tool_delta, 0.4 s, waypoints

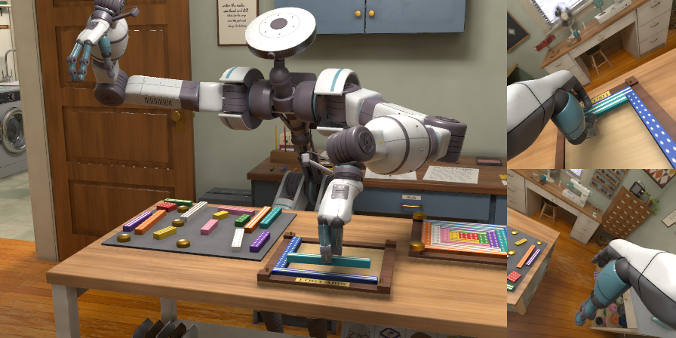R -489 125 1848, 0 100 0, -46 0 -89, 119, tips 21 -14 152, 30 130 154, 6 130 155. L 154 472 1181, -5 100 1, 22 1 98, 6, tips 25 -38 134, 27 -74 136, 9 -56 79. Base. Camera 1383, 0 23 97, 100 1 0

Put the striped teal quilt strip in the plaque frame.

R500500500t500500500 L501500512498499502494t500491496i501508496m500500501
